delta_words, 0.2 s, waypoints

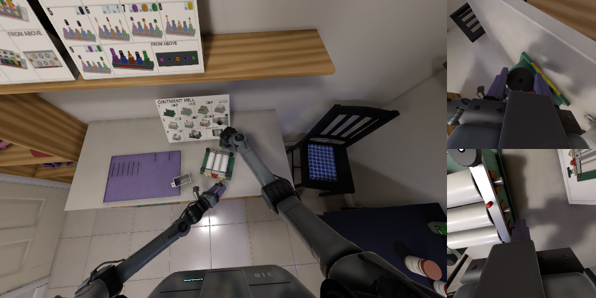R 23 869 328, 0 100 0, 21 0 98, 0. L -22 872 102, 57 50 65, -75 64 16, 54. Base. Camera 943, 0 93 36, 100 0 0

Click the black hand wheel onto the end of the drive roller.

R right 1 up 1 away 1 tipaway 0 L away 3 tipaway 0 close 10
